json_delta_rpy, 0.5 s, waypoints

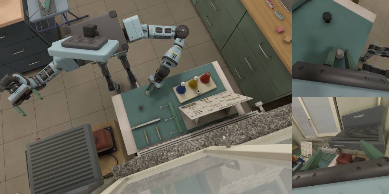R 418 -440 1218, 88 47 -7, 47 -88 -2, 110. L 430 208 812, 21 -67 -71, -95 -30 0, 26. Base. Camera 858 123 2037, -30 4 -95, 35 94 -7

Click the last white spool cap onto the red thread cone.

{"right": {"position": {"x": 0.2, "y": 0.0, "z": -0.3}}, "left": {"position": {"x": 1.9, "y": -8.2, "z": -20.7}, "rotation": {"roll": 0.0, "pitch": 0.0, "yaw": 0.1}}, "base": {"forward": -0.1, "left": 0.2, "turn_left": 0.0}}
